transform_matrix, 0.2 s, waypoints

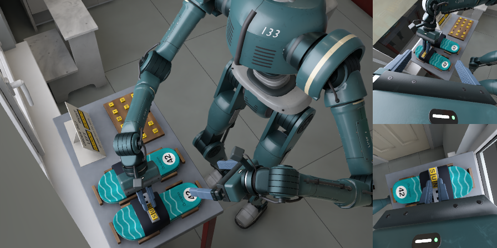R 555 84 97, 11 50 -86, 98 -21 0, 14. L 438 199 294, 31 -72 -62, -95 -19 -26, 110. Base. Camera 772 496 1179, -37 -43 -83, -77 64 1
right matrix: 0.181 0.977 0.113 0.555 0.837 -0.213 0.504 0.084 0.516 0.003 -0.856 0.097; gripper: 0.014
left matrix: -0.072 -0.948 0.311 0.438 -0.666 -0.186 -0.722 0.199 0.742 -0.259 -0.618 0.294; gripper: 0.110
base: 0.000 0.000 0.000

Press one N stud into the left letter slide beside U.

right matrix: 0.182 0.977 0.113 0.556 0.838 -0.214 0.502 0.088 0.515 0.003 -0.857 0.077; gripper: 0.000
left matrix: -0.071 -0.948 0.310 0.439 -0.666 -0.187 -0.722 0.200 0.743 -0.258 -0.618 0.294
base: -0.001 0.000 0.000
